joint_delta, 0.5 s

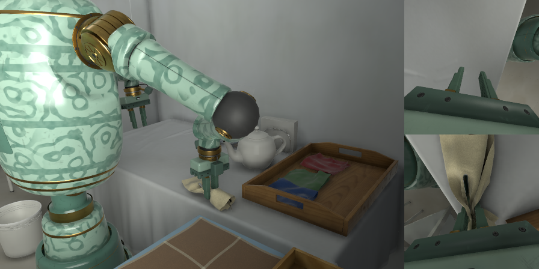R joints 35 62 -71 119 73 -86 5, 307 -283 17, -1 1 -100, 98 -19 -1, 16. L joints 59 49 -71 117 99 -101 3, 399 184 135, 1 -14 -99, -100 3 -1, 35. Torso joints 347. Base. Camera -332 -884 495, 68 66 -31, 69 -72 -5

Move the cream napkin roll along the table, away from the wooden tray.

R501500500500502499500497
